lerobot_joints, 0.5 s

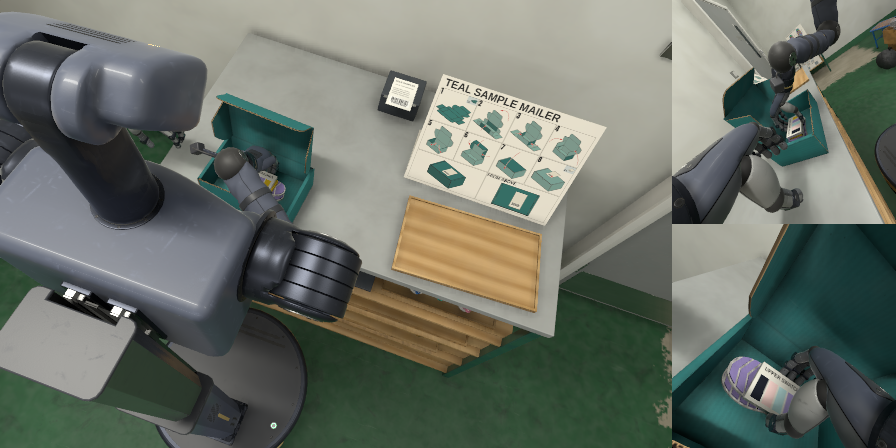R joints 16 0 -55 96 -19 -86 58, 444 56 873, 0 0 -100, 100 -7 0, 56, tips 14 8 124, 21 79 126, 4 80 125, -12 80 122, -28 76 109. L joints -5 56 -5 107 103 -67 -70, 397 270 960, 6 -27 -96, -23 93 -28, 60, tips 15 -9 125, 21 -84 125, 4 -84 125, -13 -85 121, -28 -87 109. Torso joints 816. Base. Camera -129 -268 1856, 46 7 -88, 32 -94 10
{"right_j1.pos": 15.9, "right_j2.pos": -0.5, "right_j3.pos": -55.1, "right_j4.pos": 96.4, "right_j5.pos": -19.0, "right_j6.pos": -86.4, "right_j7.pos": 58.1, "right_grip.pos": 58, "right_thumb_x.pos": 14.5, "right_thumb_y.pos": 8.4, "right_thumb_z.pos": 124.3, "right_index_x.pos": 21.4, "right_index_y.pos": 79.4, "right_index_z.pos": 125.5, "right_middle_x.pos": 4.1, "right_middle_y.pos": 79.7, "right_middle_z.pos": 125.2, "right_ring_x.pos": -12.2, "right_ring_y.pos": 79.7, "right_ring_z.pos": 121.8, "right_little_x.pos": -27.6, "right_little_y.pos": 75.6, "right_little_z.pos": 109.4, "left_j1.pos": -4.9, "left_j2.pos": 55.7, "left_j3.pos": -5.3, "left_j4.pos": 106.6, "left_j5.pos": 103.0, "left_j6.pos": -66.6, "left_j7.pos": -70.4, "left_grip.pos": 63, "left_thumb_x.pos": 15.2, "left_thumb_y.pos": -9.0, "left_thumb_z.pos": 124.7, "left_index_x.pos": 21.2, "left_index_y.pos": -84.2, "left_index_z.pos": 124.9, "left_middle_x.pos": 3.5, "left_middle_y.pos": -84.3, "left_middle_z.pos": 125.3, "left_ring_x.pos": -12.5, "left_ring_y.pos": -85.4, "left_ring_z.pos": 121.4, "left_little_x.pos": -27.8, "left_little_y.pos": -87.4, "left_little_z.pos": 109.3, "t1.pos": 816.5, "forward.pos": 0.0, "left.pos": 0.0, "turn_left.pos": 0.0}

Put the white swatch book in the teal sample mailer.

{"right_j1.pos": 15.8, "right_j2.pos": -0.5, "right_j3.pos": -55.0, "right_j4.pos": 96.2, "right_j5.pos": -18.9, "right_j6.pos": -86.4, "right_j7.pos": 58.2, "right_grip.pos": 78, "right_thumb_x.pos": 14.4, "right_thumb_y.pos": 1.4, "right_thumb_z.pos": 124.3, "right_index_x.pos": 21.4, "right_index_y.pos": 91.4, "right_index_z.pos": 125.6, "right_middle_x.pos": 4.0, "right_middle_y.pos": 91.4, "right_middle_z.pos": 125.3, "right_ring_x.pos": -12.2, "right_ring_y.pos": 92.3, "right_ring_z.pos": 121.8, "right_little_x.pos": -27.7, "right_little_y.pos": 90.8, "right_little_z.pos": 108.4, "left_j1.pos": -4.8, "left_j2.pos": 55.7, "left_j3.pos": -5.3, "left_j4.pos": 106.6, "left_j5.pos": 103.0, "left_j6.pos": -66.6, "left_j7.pos": -70.3, "left_grip.pos": 63, "left_thumb_x.pos": 15.5, "left_thumb_y.pos": -9.5, "left_thumb_z.pos": 124.6, "left_index_x.pos": 21.2, "left_index_y.pos": -84.0, "left_index_z.pos": 124.9, "left_middle_x.pos": 3.5, "left_middle_y.pos": -84.5, "left_middle_z.pos": 125.3, "left_ring_x.pos": -12.5, "left_ring_y.pos": -85.5, "left_ring_z.pos": 121.5, "left_little_x.pos": -27.5, "left_little_y.pos": -87.2, "left_little_z.pos": 109.2, "t1.pos": 816.4, "forward.pos": 0.0, "left.pos": 0.0, "turn_left.pos": 0.0}
